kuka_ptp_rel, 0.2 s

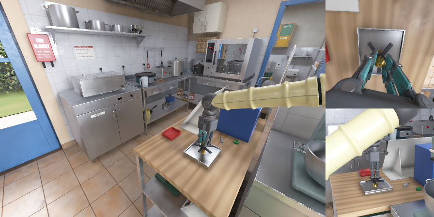R joints 127 29 51 102 -61 -68 -78, 740 -97 91, 1 0 -100, -73 -69 0, 24. Torso joints 530. Base. Camera 141 17 551, 89 18 -42, 19 -98 0

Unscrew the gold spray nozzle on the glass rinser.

PTP_REL {A1 -1.81, A2 1.39, A3 2.80, A4 0.15, A5 -2.06, A6 -1.72, A7 -22.47}
GRIP(14.1)
